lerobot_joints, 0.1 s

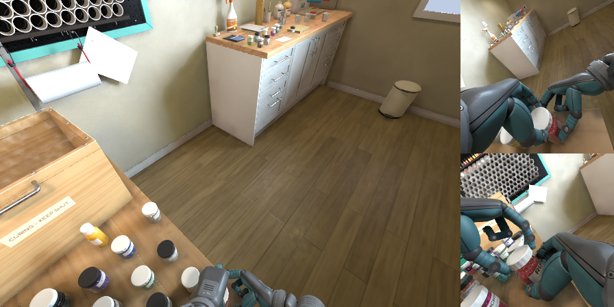R joints -30 22 -16 128 60 -32 22, 335 -27 29, -1 93 -38, 100 1 -1, 40, tips 15 18 124, 24 73 125, 7 73 125, -10 43 56. L joints 49 30 -79 135 22 -92 64, 336 -21 83, 1 0 -100, -89 46 -1, 40, tips 15 -19 124, 24 -74 126, 6 -73 125, -11 -43 56. Torso joints 429. Base. Camera 238 -22 678, 67 -19 -71, -28 -96 0
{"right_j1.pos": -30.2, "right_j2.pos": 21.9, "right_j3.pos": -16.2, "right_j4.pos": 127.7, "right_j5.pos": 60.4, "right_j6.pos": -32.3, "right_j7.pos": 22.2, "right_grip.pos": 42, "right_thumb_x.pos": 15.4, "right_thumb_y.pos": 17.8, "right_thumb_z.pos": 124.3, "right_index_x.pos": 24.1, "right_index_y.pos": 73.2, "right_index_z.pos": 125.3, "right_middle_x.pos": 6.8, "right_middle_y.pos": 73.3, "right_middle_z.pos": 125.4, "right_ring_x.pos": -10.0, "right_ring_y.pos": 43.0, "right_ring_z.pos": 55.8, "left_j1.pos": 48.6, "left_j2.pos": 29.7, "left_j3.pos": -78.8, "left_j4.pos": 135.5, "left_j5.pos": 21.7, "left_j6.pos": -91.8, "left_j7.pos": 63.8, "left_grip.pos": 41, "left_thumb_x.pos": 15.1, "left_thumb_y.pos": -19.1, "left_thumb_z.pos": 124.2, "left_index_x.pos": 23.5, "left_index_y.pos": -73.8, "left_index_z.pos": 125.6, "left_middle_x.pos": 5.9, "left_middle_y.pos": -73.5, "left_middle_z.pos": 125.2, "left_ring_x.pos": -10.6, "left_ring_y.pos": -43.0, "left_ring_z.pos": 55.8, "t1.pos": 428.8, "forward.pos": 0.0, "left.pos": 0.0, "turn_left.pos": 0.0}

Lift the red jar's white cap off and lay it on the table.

{"right_j1.pos": -30.2, "right_j2.pos": 21.9, "right_j3.pos": -16.2, "right_j4.pos": 127.7, "right_j5.pos": 60.4, "right_j6.pos": -32.2, "right_j7.pos": 22.1, "right_grip.pos": 27, "right_thumb_x.pos": 18.0, "right_thumb_y.pos": 56.8, "right_thumb_z.pos": 111.2, "right_index_x.pos": 22.3, "right_index_y.pos": 52.8, "right_index_z.pos": 119.2, "right_middle_x.pos": 5.2, "right_middle_y.pos": 53.5, "right_middle_z.pos": 117.2, "right_ring_x.pos": -9.9, "right_ring_y.pos": 43.1, "right_ring_z.pos": 55.8, "left_j1.pos": 48.8, "left_j2.pos": 29.5, "left_j3.pos": -78.8, "left_j4.pos": 135.6, "left_j5.pos": 22.1, "left_j6.pos": -92.1, "left_j7.pos": 63.6, "left_grip.pos": 25, "left_thumb_x.pos": 18.1, "left_thumb_y.pos": -50.7, "left_thumb_z.pos": 114.7, "left_index_x.pos": 21.6, "left_index_y.pos": -56.7, "left_index_z.pos": 121.6, "left_middle_x.pos": 5.8, "left_middle_y.pos": -56.9, "left_middle_z.pos": 119.7, "left_ring_x.pos": -10.5, "left_ring_y.pos": -43.5, "left_ring_z.pos": 55.9, "t1.pos": 428.8, "forward.pos": -0.1, "left.pos": -0.1, "turn_left.pos": 0.0}
